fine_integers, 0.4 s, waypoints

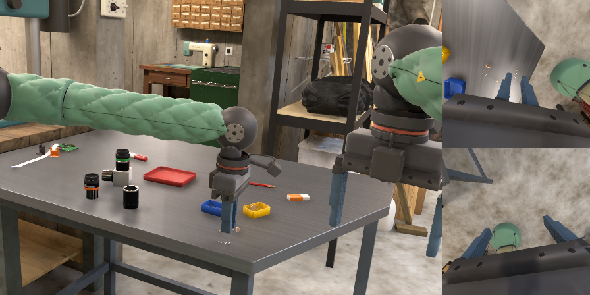R 692 -345 1031, 0 0 -100, 0 -100 0, 110. L 870 -6 867, 0 0 -100, -97 -25 0, 21. Camera 155 -450 1260, 80 54 -26, 57 -82 7
69163,-34530,103060,-31410,-16,27,11000,86990,-621,86690,-24870,19174,-45,2051

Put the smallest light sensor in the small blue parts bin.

69210,-34579,103012,-31402,-24,37,11000,87069,-700,83158,-24849,19277,55,2051
